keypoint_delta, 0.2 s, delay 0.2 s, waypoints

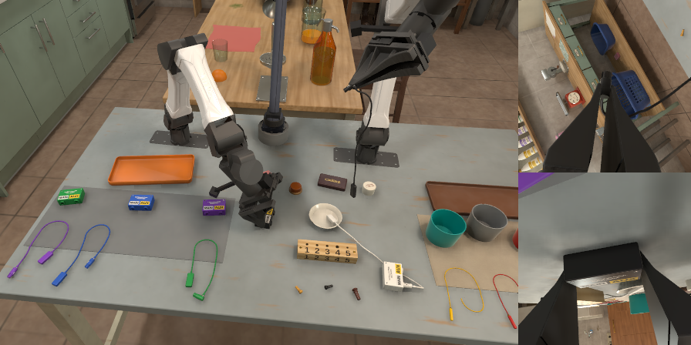R 10 744 625, 60 79 -15, 24 0 97, 59. L 182 352 622, -62 53 -58, 61 79 7, 8. Camera 755, 0 69 73, 100 0 0

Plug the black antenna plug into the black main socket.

R500500502496500484504500515 L500500500495494500505507501
